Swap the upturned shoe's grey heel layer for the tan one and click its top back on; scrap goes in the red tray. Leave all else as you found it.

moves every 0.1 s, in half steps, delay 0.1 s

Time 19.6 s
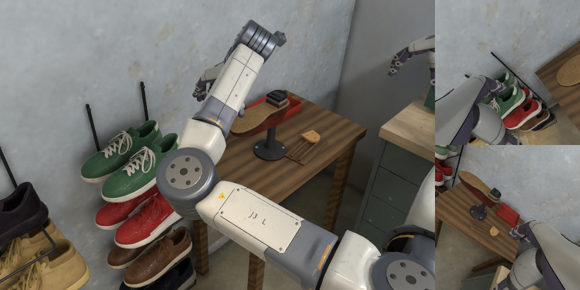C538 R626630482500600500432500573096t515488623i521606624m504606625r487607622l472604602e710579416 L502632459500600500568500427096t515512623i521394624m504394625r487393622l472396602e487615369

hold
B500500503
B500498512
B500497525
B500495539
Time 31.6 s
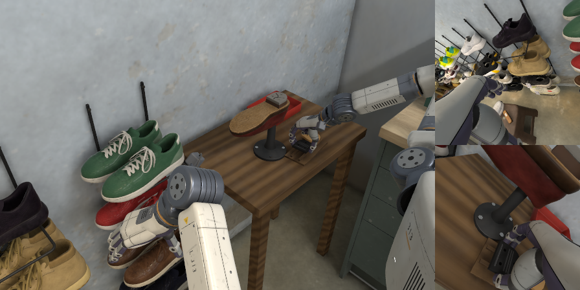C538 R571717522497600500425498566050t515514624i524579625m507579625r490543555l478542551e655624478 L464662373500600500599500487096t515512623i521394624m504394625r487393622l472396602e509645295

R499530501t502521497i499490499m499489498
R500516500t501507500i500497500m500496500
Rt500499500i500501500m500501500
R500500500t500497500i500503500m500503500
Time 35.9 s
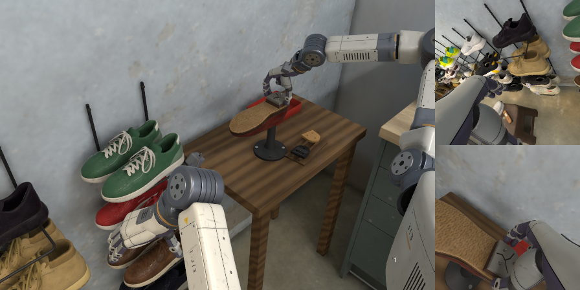C538 R547673533499600500432499574063t515508625i524586625m506586626r490541566l478539560e638609481 L464662373500600500599500487096t515512623i521394624m504394625r487393622l472396602e509645295

Ri500495500m500494500
Rt500503499i500498500m500498499
Rt501513499i499495500m500495499r500500498l501500498
Rt501521497i499492499m500492498r500500497
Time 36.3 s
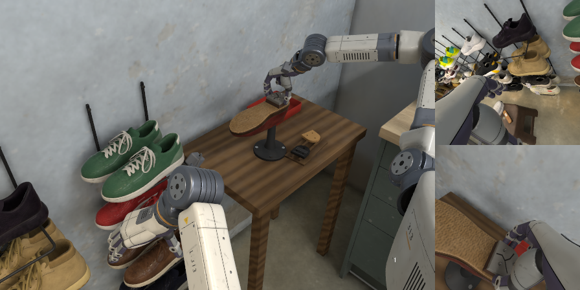C538 R547673533499600500432499574054t515512624i524581625m506581625r490541566l478539560e638609481 L464662373500600500599500487096t515512623i521394624m504394625r487393622l472396602e509645295

Rt501520497i499490499m500490498l501500497
Rt501521496i499487498m499487497r500500497
Rt501521496r500500497l501500497
Rr500500497
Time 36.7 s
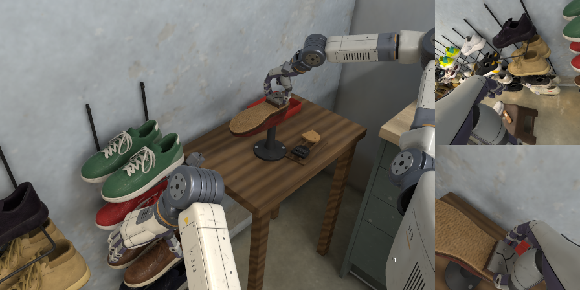C538 R547673533499600500432499574051t515514624i524580625m506580625r490540562l479539557e638609481 L464662373500600500599500487096t515512623i521394624m504394625r487393622l472396602e509645295

Rm500489498r500500497l500500498
Rt502522496r500500497l500500498
R500498500
R500488500r500501498l500501498
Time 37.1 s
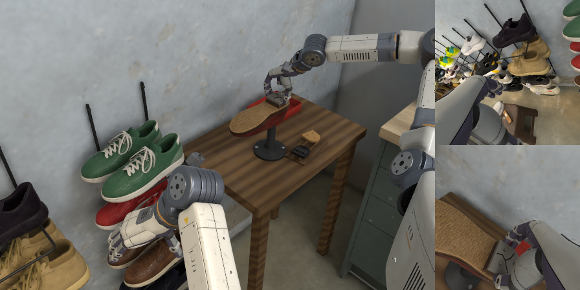C538 R547673533499600500432499574051t515514624i524580625m506580625r491540558l479539553e638609481 L464662373500600500599500487096t515512623i521394624m504394625r487393622l472396602e509645295

R500476500
R500468503
R504468510500504500500t501522496r499501499l500501499
R511470532501508501500
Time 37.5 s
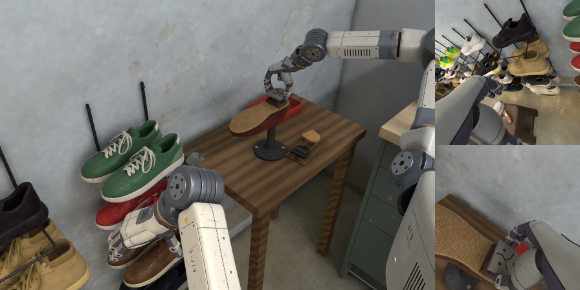C538 R547668533499600500432499574051t515514624i524580625m506580625r491541557l479540552e638609481 L464662373500600500599500487096t515512623i521394624m504394625r487393622l472396602e509645295

R518474556506512503500
R526484580507516504500r500501499l500501499
R529498594507518504500
R525522599509520505500e478518517
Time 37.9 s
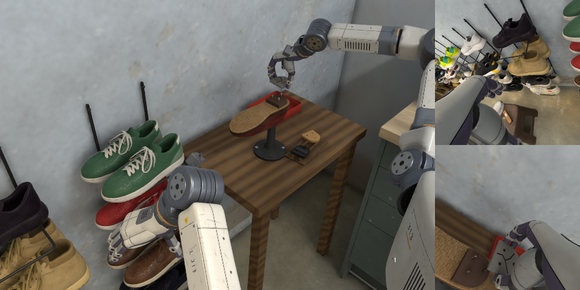C538 R551664545498600504440495580051t515514624i524580625m506580625r490542556l478542551e638610481 L464662373500600500599500487096t515512623i521394624m504394625r487393622l472396602e509645295

R519542596509520505500
R513558590510520504500
R510568587510520504500
R509576583511518505500
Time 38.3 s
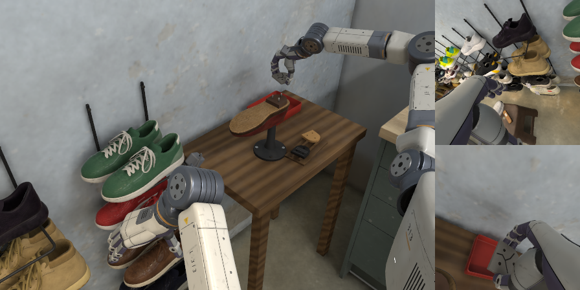C538 R555674567495599511453488587051t515514624i524580625m506580625r490542556l478542551e631617487 L464662373500600500599500487096t515512623i521394624m504394625r487393622l472396602e509645295

R507580582511518505500
R506582578511518505500
R507586576513518504500
R508590569513518504500
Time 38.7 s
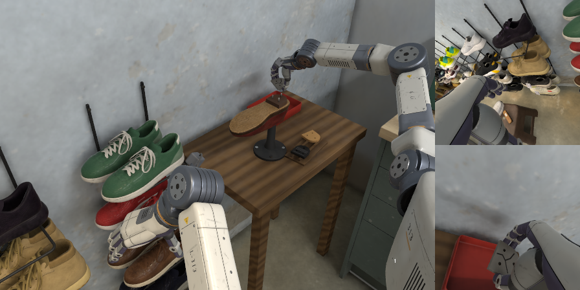C538 R556688581493598517463482591050t515514624i524580625m506580625r490542556l478542551e626625492 L464662373500600500599500487096t515512623i521394624m504394625r487393622l472396602e509645295

R510594562514518505500
R509598548516516507500
R512598537519514507500
R510582518517510505500
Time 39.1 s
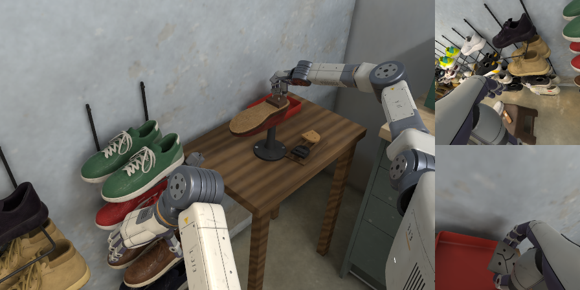C538 R558707593492596527474472592050t515514624i524580625m506580625r490542556l478542551e619640496 L464662373500600500599500487096t515512623i521394624m504394625r487393622l472396602e509645295

R507564507514508503500
R503544500
R500532500t501517497i499491499m500492498r500501500
R500516500t500506500i500497500m500497500r500501500
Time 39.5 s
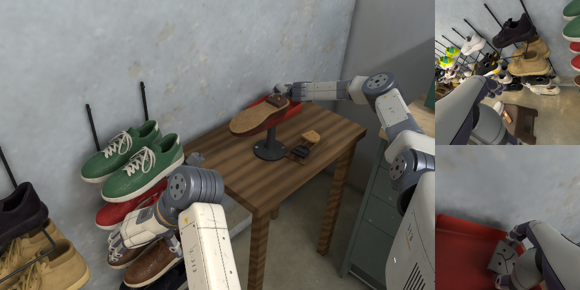C538 R559719595492593535479464591051t515514624i524580625m506580625r490542556l478542551e616649497 L464662373500600500599500487096t515512623i521394624m504394625r487393622l472396602e509645295

Rt500499500i500501500m500501500r500499500
Rt500497500i500503500m500503500r500499500
R500500500t500496500i500505500m500505500
hold
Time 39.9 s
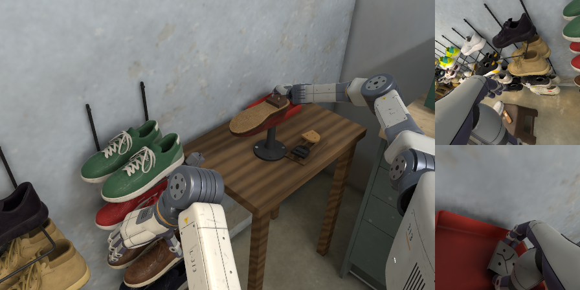C538 R560721595492593535479464591056t515511624i524582625m506582626r490542556l478542551e616650497 L464662373500600500599500487096t515512623i521394624m504394625r487393622l472396602e509645295

Ri500502500r500499502l500499501
Rr500499504l501498505
hold
hold
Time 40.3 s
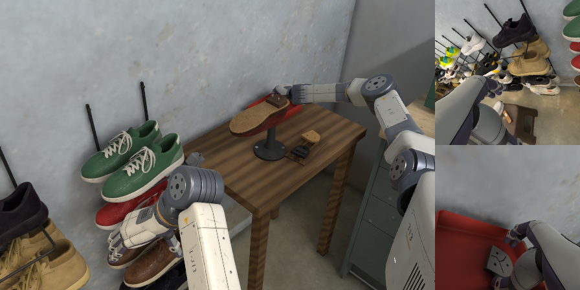C538 R559721595492593535479464591061t514509624i524585625m506585626r490541559l479540554e616651497 L464662373500600500599500487096t515512623i521394624m504394625r487393622l472396602e509645295

R500486500t501497500i500503500m500502500r500500502l500499504
R500472500499500501500
R507454498492496500500t500498500i500502500r500500502
R515446493483490498500r500500502l500500502
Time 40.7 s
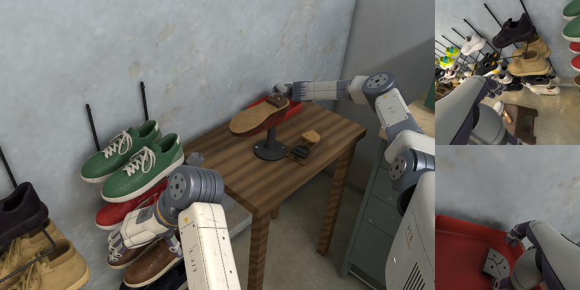C538 R560716595492594533479466592066t515506625i524587625m506587626r490541562l478539558e617647497 L464662373500600500599500487096t515512623i521394624m504394625r487393622l472396602e509645295

R533444474479484496500
R548454447476480496500r500500502
R561470425479482496500r500500502
R563486408482482496500l501500500
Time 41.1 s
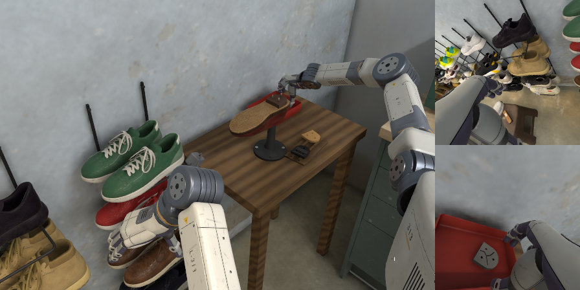C538 R568707585491598518467480592066t515506624i524587625m506587626r490541564l478539559e623628493 L464662373500600500599500487096t515512623i521394624m504394625r487393622l472396602e509645295

R559504401483484495500r500500502
R553512396484484493500
R545516393486486492500
R537518392487486490500
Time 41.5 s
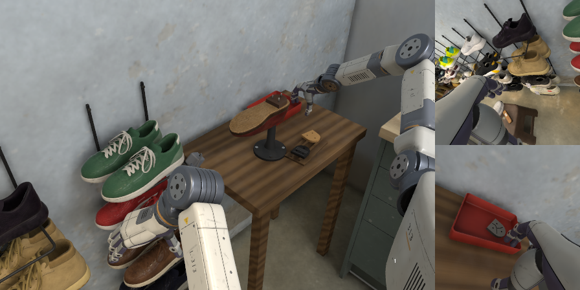C538 R579708565494599508457490590066t515506624i524587625m506587626r490541566l479539559e631614486 L464662373500600500599500487096t515512623i521394624m504394625r487393622l472396602e509645295

R532520395487486490500e498440468
R525524405489488492500e497454475
R518526429490490493500e508480486
R509528456493494496500e517502497
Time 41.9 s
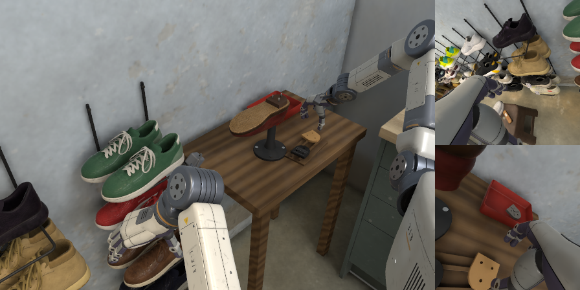C538 R584711548499600501450498586066t515506624i524587625m506587626r490541566l479539559e630605481 L463662373500600500599500487096t515512623i521394624m504394625r487393622l472396602e509645295

R505520480494496497500e507506501
R501510490
hold
hold
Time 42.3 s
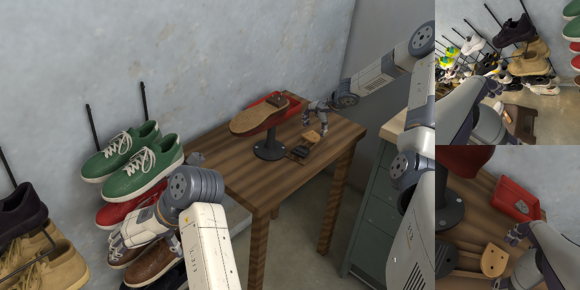C538 R585714544501600498447502585066t515506624i524587625m506587626r490541566l479539559e632605481 L464662373500600500599500487096t515512623i521394624m504394625r487393622l472396602e509645295

hold
R501520501
R499538501501500499500e531542514
R499544501e537552516
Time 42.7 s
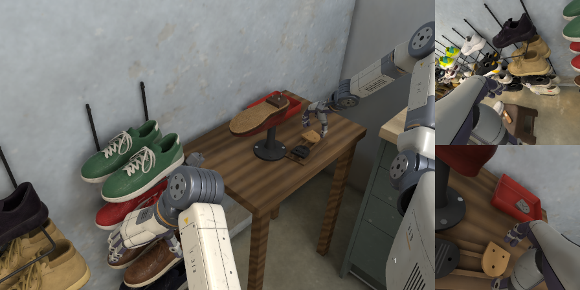C538 R585718544501600498447502585066t515506624i524587625m506587626r490541566l479539559e634609482 L464662373500600500599500487096t515512623i521394624m504394625r487393622l472396602e509645295

R499532501
R501518501
hold
R500500500
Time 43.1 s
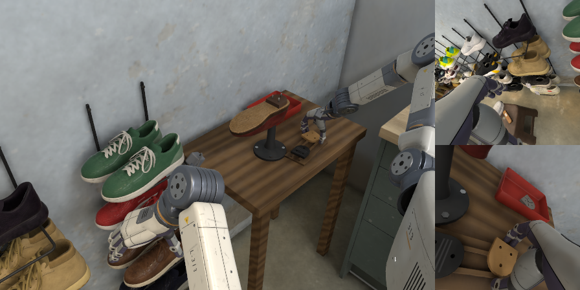C538 R585722545501600499447502585066t515506624i524587625m506587626r490541566l479539559e638614484 L464662373500600500599500487096t515512623i521394624m504394625r487393622l472396602e509645295

Rt500506500i500495500m500495500
Rt500510500
Rt500504500i500495500m500495500
Rt500504500i500495500m500495500
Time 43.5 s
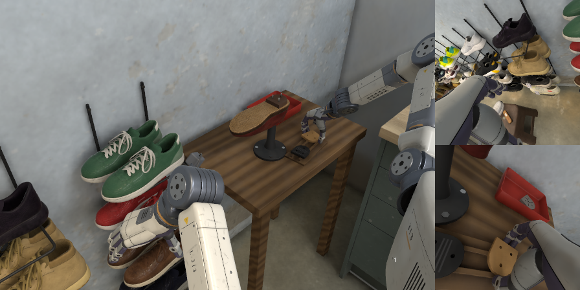C538 R585722544501600499447502585056t515511625i524582625m506582626r490541566l479539559e638615484 L464662373500600500599500487096t515512623i521394624m504394625r487393622l472396602e509645295

Rt500501500i500499500m500499500
Rt501506499i500498500m500498499r500500499l500500499
Rt501511499i500497500m500497499r500500497l500500497
Rt501512499i499496500m500495499l501500497
Rt500512499i499493500m500493499r500500497
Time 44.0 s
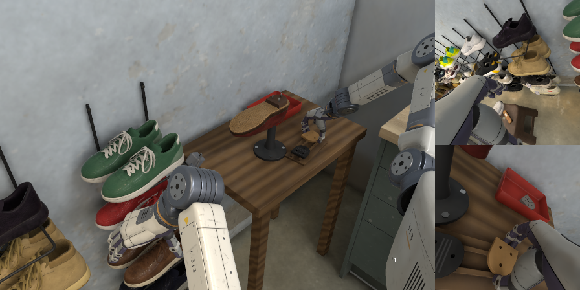C538 R585722544501600499447502585054t515513624i524582625m506582625r490541563l479539557e638615484 L464662373500600500599500487096t515512623i521394624m504394625r487393622l472396602e509645295

R500496500r500500497l501501498
R500490500l500500498
R500484500r499500497l500500498
R500482500i500494499l500500498
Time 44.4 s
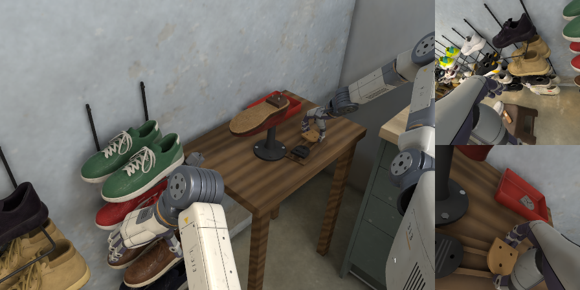C538 R585720545501600499447501585053t515513624i523581626m506581625r490541560l479539555e637613483 L464662373500600500599500487096t515512623i521394624m504394625r487393622l472396602e509645295

Rr500501497l500501498
hold
R500500500
Rr500501498l500501498
hold
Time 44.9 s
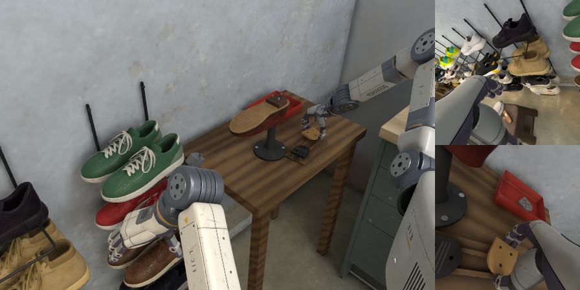C538 R585719545501600499447502585053t515513624i524581625m506581625r490541558l479540553e636611483 L464662373500600500599500487096t515512623i521394624m504394625r487393622l472396602e509645295

R500494500500496500500
R497484500500492500500
R496474502501488501500
R490468502501484501500e368440490
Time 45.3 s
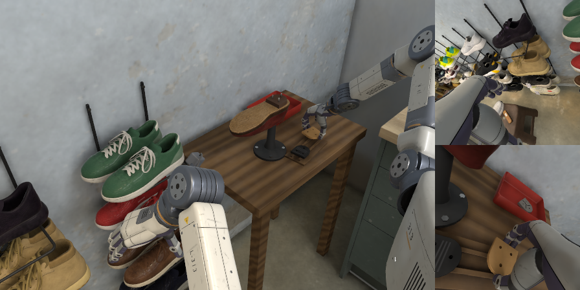C538 R585718545501600499445502584053t515513624i524581625m506581625r490542556l478541551e632608482 L464662373500600500599500487096t515512623i521394624m504394625r487393622l472396602e509645295

R487454502499474501500
R482440502497466500500
R483430500497460500500
R483426500499458501500
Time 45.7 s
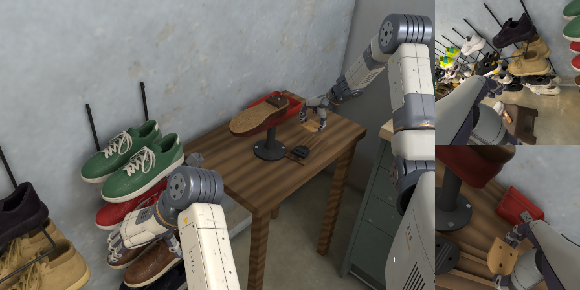C538 R582707545501600499430501571053t515513624i524581625m506581625r490542556l478541551e606596478 L463663373500600500599500487096t515512623i521394624m504394625r487393622l472396602e509645295

R486426500499460501500
R484428502499460501500
R483428503499460501500
R483428503500460503500
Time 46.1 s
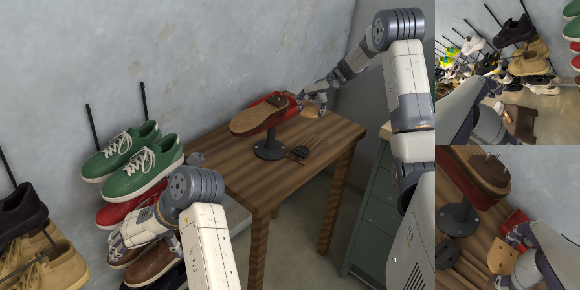C538 R579692545500600499412501548053t515513624i524581625m506581625r490542556l478541551e603592474 L464662373500600500599500487096t515512623i521394624m504394625r487393622l472396602e509645295

R482430502500460503500e490494493
R480432500501460501500
R476434499500460500500
R474438498499460501500
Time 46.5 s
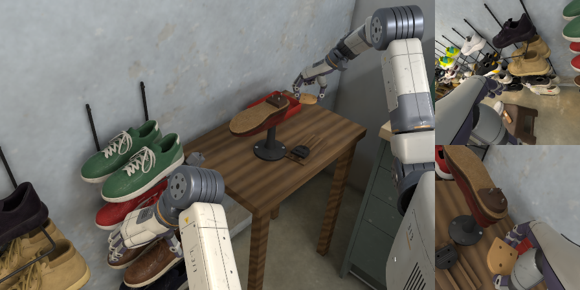C538 R575678545500600499402500522053t515513624i524581625m506581625r490542556l478541551e601591473 L464662373500600500599500487096t515512623i521394624m504394625r487393622l472396602e509645295

R472444495499460501500
R469450492499460501500
R464458491500460500500
R462464488500460500500
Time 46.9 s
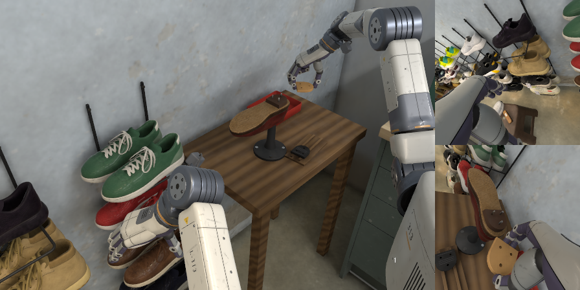C538 R569667544500600499400500494053t515513624i524581625m506581625r490542556l478541551e600593475 L464662373500600500599500487096t515512623i521394624m504394625r487393622l472396602e509645295

R456474485500458500500
R454486481500460500500
R450498480500460500500
R449506476500460500500e466522512
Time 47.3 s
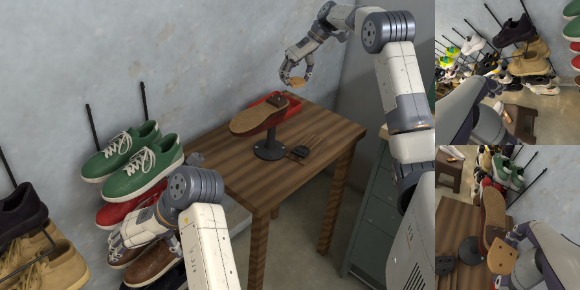C538 R561662541501600499406500466053t515513624i524581625m506581625r490542556l478541551e597596477 L464662373500600500599500487096t515512623i521394624m504394625r487393622l472396602e509645295

R450512477500462500500e463522509
R454516478500466500500
R461516482500470500500
R470514485500474500500
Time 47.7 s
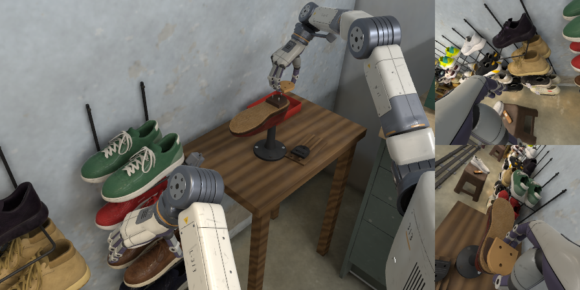C538 R552664537501600499416501445053t515513624i524581625m506581625r490542556l478541551e591600479 L464662373500600500599500487096t515512623i521394624m504394625r487393622l472396602e509645295

R481514490500478500500
R489516495500484500500
hold
R499504499
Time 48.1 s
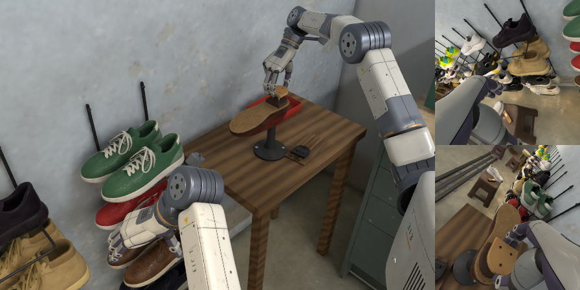C538 R547667535501600500426501433053t515513624i524581625m506581625r490542556l478541551e588603480 L464662373500600500599500487096t515512623i521394624m504394625r487393622l472396602e509645295

R501500499501500501500
hold
hold
hold
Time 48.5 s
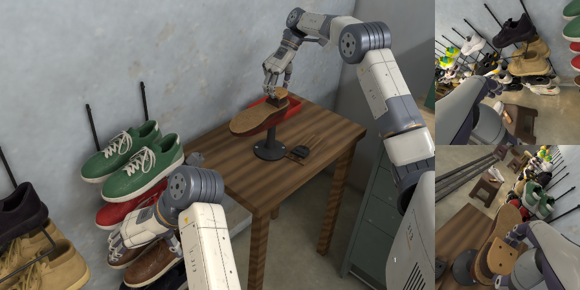C538 R547668535501600500427501432053t515513624i524581625m506581625r490542556l478541551e588603480 L464662373500600500599500487096t515512623i521394624m504394625r487393622l472396602e509645295

R499502501499498499500
R497504500
R499508501
R500508500
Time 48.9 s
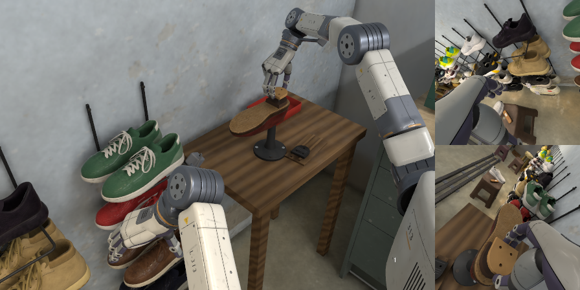C538 R547669535502600500427501431053t515513624i524581625m506581625r490542556l478541551e587604481 L464662373500600500599500487096t515512623i521394624m504394625r487393622l472396602e509645295

R500508500
R500508500
R500514500
R500518500
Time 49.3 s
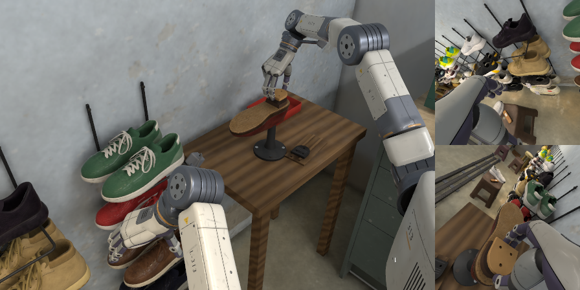C538 R547670535502600500427501431053t515513624i524581625m506581625r490542556l478541551e587605481 L464662373500600500599500487096t515512623i521394624m504394625r487393622l472396602e509645295

R500518500
R500514500t501509499i500495499m500496499r499501500
Rt500503500i500498500m500498500r500501500
Rt500499500i500501500m500501500r500499500
